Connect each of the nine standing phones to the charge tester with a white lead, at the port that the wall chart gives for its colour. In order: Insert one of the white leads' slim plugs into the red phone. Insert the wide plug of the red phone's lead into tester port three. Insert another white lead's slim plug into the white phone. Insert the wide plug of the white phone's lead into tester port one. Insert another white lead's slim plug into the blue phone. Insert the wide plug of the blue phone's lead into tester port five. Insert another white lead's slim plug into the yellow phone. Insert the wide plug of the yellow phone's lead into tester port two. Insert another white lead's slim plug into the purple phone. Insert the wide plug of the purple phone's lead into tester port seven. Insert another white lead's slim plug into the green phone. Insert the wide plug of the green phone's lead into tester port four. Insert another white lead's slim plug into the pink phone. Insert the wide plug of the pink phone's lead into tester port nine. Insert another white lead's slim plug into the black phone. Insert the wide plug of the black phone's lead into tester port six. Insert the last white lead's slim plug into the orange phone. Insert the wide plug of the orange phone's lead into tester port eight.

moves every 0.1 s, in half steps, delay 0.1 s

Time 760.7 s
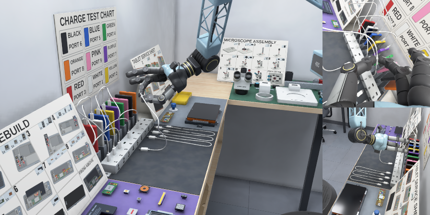C521 R485595523415544471450447568000t500489674i530595676m500512676r470598675e556470480

R490492503474538510500e502494503
R489494501473538513500e501498502
R489496501473538513500e499502498
R489496501474538515500e497506495
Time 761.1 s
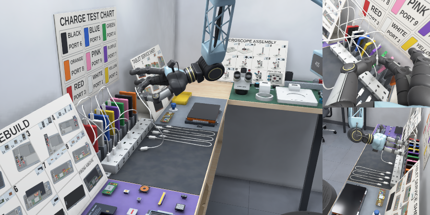C521 R482594524406533489476461589000t500489674i530595676m500512676r470598675e557468481

R487496501476536518500e494512494
R487498501477536520500e493518492
R487498501478538522500
R487500501479538523500
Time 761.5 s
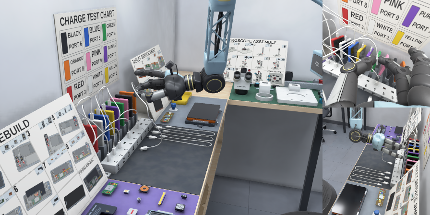C521 R480593525403520510505477597000t500489674i530595676m500512676r470598675e556470481

R486502499480536525500
R484502500483536528500
R484502500486536528500
R486504499487536530500e483546482
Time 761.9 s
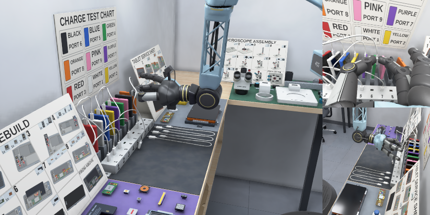C521 R477592526406505534534495594000t500489674i530595676m500512676r470598675e554475479

R479504500489534529500e484548484
R452504509494522517500e486538499
R427502521e489522513
R428498522499502503500
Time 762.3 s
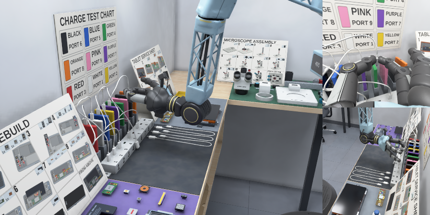C521 R469593528415494552552508585000t500489674i530595676m500512676r470598675e550484477

R446500514
R464500506
R478498506
hold
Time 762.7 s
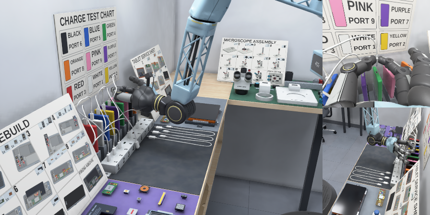C521 R458593531415493553552509585000t500489674i530595676m500512676r470598675e549488480

R498500501
R500500500
hold
Rt500521489i500495502m500468483r500495502
Ri500497500r500500499
Ri500497500r500500499
Ri500498500r500499499
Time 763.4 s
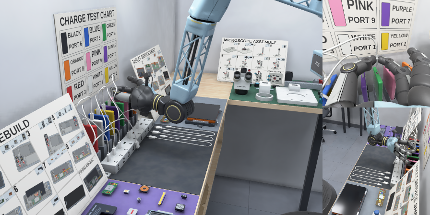C521 R458593531415493552552509585000t500490674i530592677m500513676r470595676e548488481

Ri500495501r500496501
Ri500495501r500495501
Ri500495501r500494502
hold
hold
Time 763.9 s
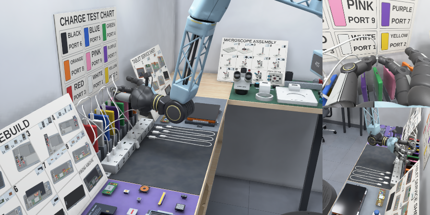C521 R458593531415493552552509585000t500490674i530586678m500513676r470590677e548488481

hold
Ri500495501r500496500
hold
Ri500495500r500496500
Ri500496500r500495501
Ri500496500r500494501
Ri500495500r500494501
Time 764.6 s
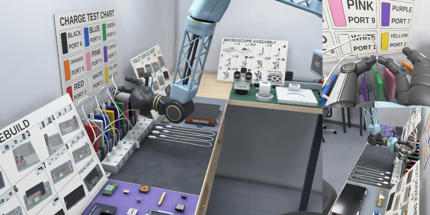C521 R458593531415493552552509585000t500490674i530579678m500513676r470584678e548488481

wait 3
Ri500498500r500496500
hold
Rr500496500
Rr500497500
hold
